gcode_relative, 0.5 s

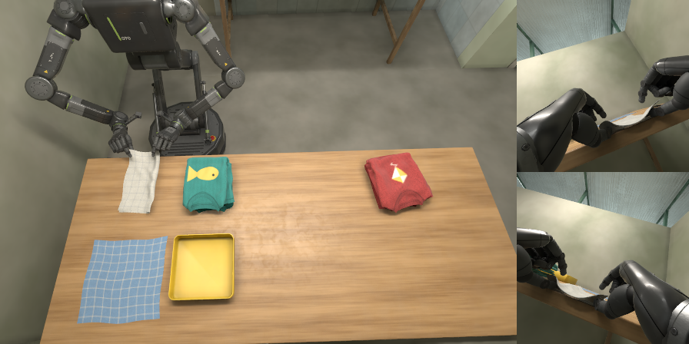R 506 -60 27, 82 43 -38, 42 0 91, 10, tips 15 29 124, 15 64 125, 6 44 74, -10 40 66, -21 39 60. L 506 44 26, 81 -45 -38, -42 0 -91, 9, tips 15 -29 124, 15 -64 125, 6 -43 75, -10 -40 66, -22 -39 60. Base. Camera 1102 468 1074, -42 1 -91, 5 100 -1

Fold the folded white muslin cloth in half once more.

T1 G91 G1 X-3.0 Y-0.1 Z-4.0 A0.0 B0.0 C0.0 S0.0
T1 M100 (thumb) -0.1 6.2 -0.2
T1 M100 (index) 0.3 -7.5 -0.2
T1 M100 (middle) 0.8 0.0 0.8
T1 M100 (ring) 0.1 0.0 0.1
T1 M100 (little) 0.4 -0.1 -0.2
T2 G91 G1 X-2.8 Y0.0 Z-4.1 A0.0 B0.0 C0.0 S1.4
T2 M100 (thumb) 0.0 -5.9 -0.2
T2 M100 (index) -0.3 5.3 -0.1
T2 M100 (middle) 0.0 -0.1 -1.0
T2 M100 (ring) 0.0 -0.3 -0.1
T2 M100 (little) 0.8 0.0 -1.3
